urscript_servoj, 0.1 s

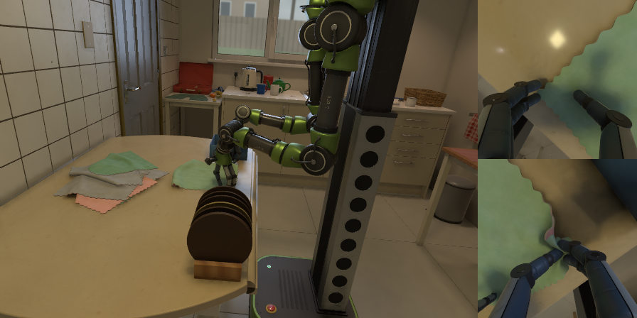R joints 5 -17 115 33 -74 124, 395 -191 813, 0 0 -100, -66 -75 0, 0, tips 0 0 144, 12 9 149, -12 15 143. L joints -29 -6 104 10 -72 159, 396 34 800, -13 15 -98, 64 -74 -20, 49, tips 0 33 145, 12 -33 147, -12 -33 147. Torso joints 656. Base. Camera 305 1119 1342, 3 -93 -36, -100 -6 6
servoj([0.0881, -0.3007, 2.0032, 0.5700, -1.2910, 2.1670]) # right
rq_move(255) # right
set_thumb([0.000, 0.000, 0.144]) # right
set_index([0.012, 0.009, 0.149]) # right
set_middle([-0.012, 0.015, 0.143]) # right
servoj([-0.5089, -0.1042, 1.8195, 0.1746, -1.2486, 2.7792]) # left
rq_move(156) # left
set_thumb([0.000, 0.033, 0.145]) # left
set_index([0.012, -0.033, 0.147]) # left
set_middle([-0.012, -0.033, 0.147]) # left
set_torso([0.656])
set_base([0.000, 0.000, 0.0000])

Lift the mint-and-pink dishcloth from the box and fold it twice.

servoj([0.0882, -0.3000, 2.0030, 0.5701, -1.2909, 2.1684]) # right
set_thumb([0.000, 0.020, 0.130]) # right
set_index([0.012, -0.017, 0.136]) # right
set_middle([-0.012, 0.012, 0.142]) # right
servoj([-0.5121, -0.1003, 1.8158, 0.1661, -1.2574, 2.7857]) # left
rq_move(155) # left
set_thumb([0.000, 0.034, 0.146]) # left
set_index([0.012, -0.033, 0.146]) # left
set_middle([-0.012, -0.034, 0.147]) # left
